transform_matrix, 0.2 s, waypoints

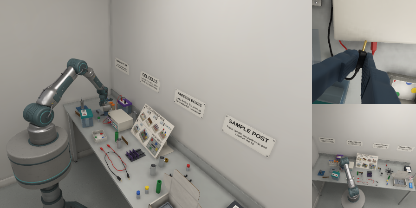R 579 308 974, 10 -1 -99, -18 -98 -1, 11. Base. Camera -20 -1203 1920, 55 70 -45, 81 -58 8
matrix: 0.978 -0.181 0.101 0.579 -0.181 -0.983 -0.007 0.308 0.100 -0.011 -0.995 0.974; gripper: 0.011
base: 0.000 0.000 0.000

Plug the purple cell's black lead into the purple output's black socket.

matrix: 0.992 -0.060 0.109 0.564 -0.060 -0.998 0.003 0.313 0.108 -0.009 -0.994 0.952; gripper: 0.000
